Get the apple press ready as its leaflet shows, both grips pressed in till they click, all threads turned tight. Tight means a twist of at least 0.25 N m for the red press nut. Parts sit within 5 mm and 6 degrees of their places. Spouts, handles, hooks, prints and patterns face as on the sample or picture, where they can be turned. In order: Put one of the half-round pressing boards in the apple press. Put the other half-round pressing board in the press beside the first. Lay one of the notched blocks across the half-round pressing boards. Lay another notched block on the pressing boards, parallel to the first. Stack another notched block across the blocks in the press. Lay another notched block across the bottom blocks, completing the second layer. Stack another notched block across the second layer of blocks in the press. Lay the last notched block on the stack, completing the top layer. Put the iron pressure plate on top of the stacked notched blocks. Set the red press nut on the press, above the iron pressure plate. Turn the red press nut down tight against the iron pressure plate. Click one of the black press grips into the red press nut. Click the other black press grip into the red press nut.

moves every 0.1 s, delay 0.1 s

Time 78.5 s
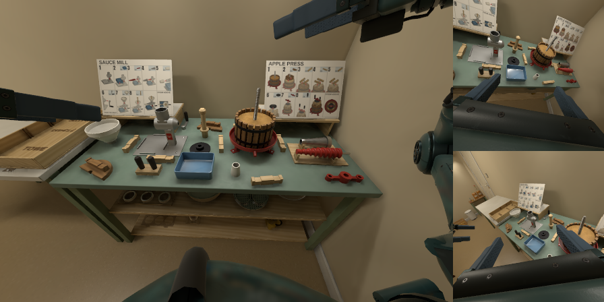C539 R527501328429535562566503575110e605545302 L440525304536552578593482469110e366542237 E490540

hold
R500497500 L500497500
R500490500e500490500 L500490500e500491501
R500482500e500482500 L500482500e500482500
R500477500e500477500 L500477500e500477500
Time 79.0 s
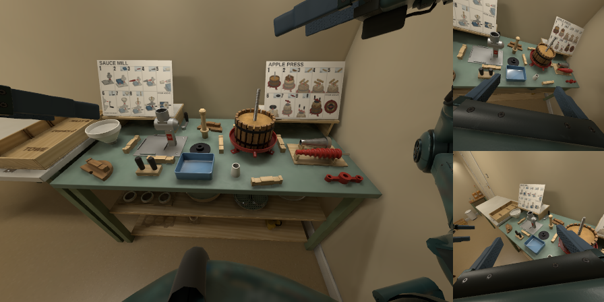C540 R527500328429535562566503575110e605546302 L440524304536552578593482469110e366544237 E490540

R500477500e499478501 L500477500e500478501
R500481500e501481499 L500481500e500479497
R500490500e502489498 L500490500e499487496
hold
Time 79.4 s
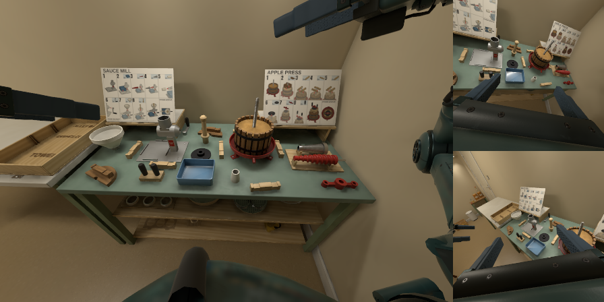C539 R527501328429535562566503575110e605546302 L440525304536552578593482469110e366544237 E490540

hold
hold
hold
hold
B504501503
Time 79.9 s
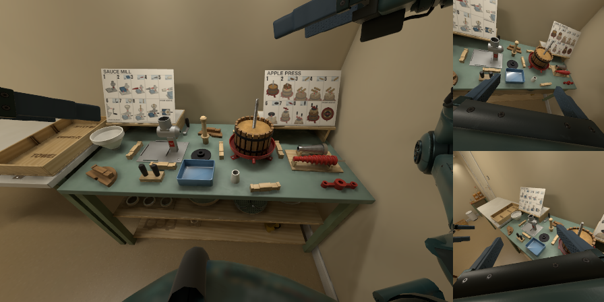C539 R527501328429535562566502575110e606545302 L440525304536552578593482469110e366542237 E490540

B513504509
B525509518
B537513526
B547517532
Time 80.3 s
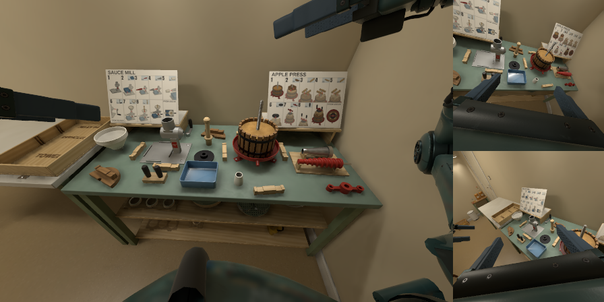C539 R527501328429534562566502575110e605545302 L440525304536552578593482469110e366542237 E490540

B555519538
B560521542
B562522544
B562523543
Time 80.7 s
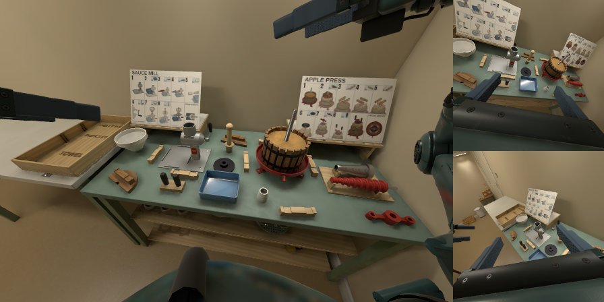C539 R527501328429535562566503575110e605545302 L440525304536552578593482469110e366542237 E490540

B559522541
B554520538
B546516533
B537513526
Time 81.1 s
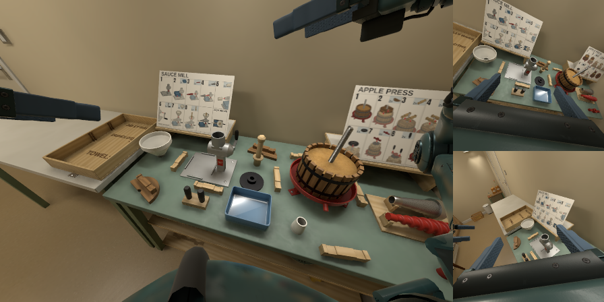C540 R527501328429535561566503575110e606545301 L440525304536552578593482469110e366542236 E490540

B527509519
B514505510
hold
hold
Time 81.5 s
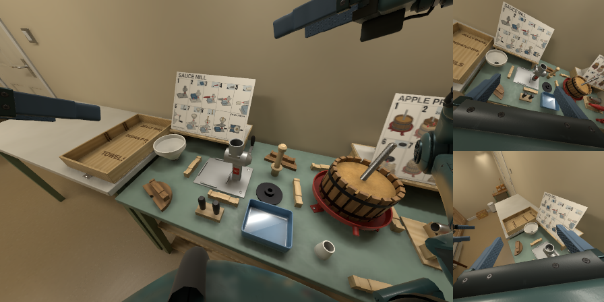C540 R527501328429535562566503575110e606545301 L440525304536552577593482469110e367542236 E490540

hold
hold
hold
hold
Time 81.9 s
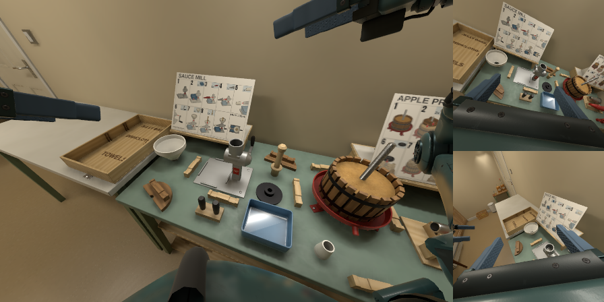C539 R527501328429535562566503575110e606545302 L440525304536552578593482469110e366542237 E490540

hold
E492500
E472500
E451500
E443500
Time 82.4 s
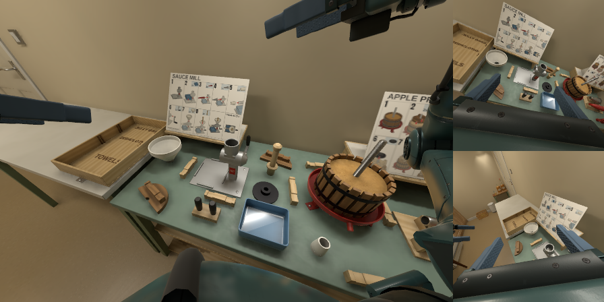C539 R521501329426535557562503578110e601545308 L436525300531552580595482474110e366542229 E487540

E455500
hold
hold
hold
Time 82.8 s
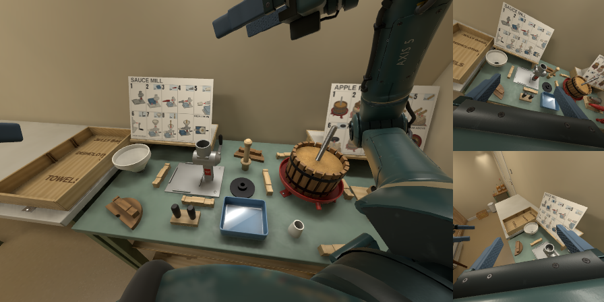C539 R502501332417535543547503588110e585545325 L424525288517552584598482492110e368542205 E476540

hold
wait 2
R491503498500500500460
R481508496500500500460
R470515494499500499460
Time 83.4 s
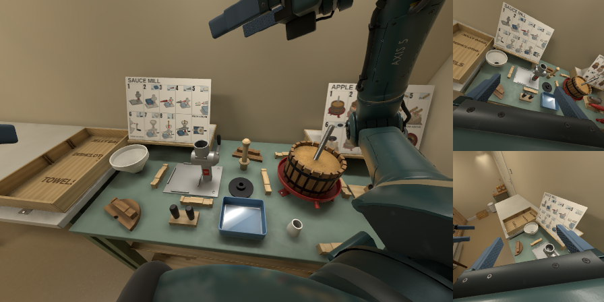C539 R501501332417535543546503589109e584545325 L424525287516552584598482493110e368542204 E476540

R464521493499500498460
R459527492498500496460
R457530491498500495467
R457533491498500494500
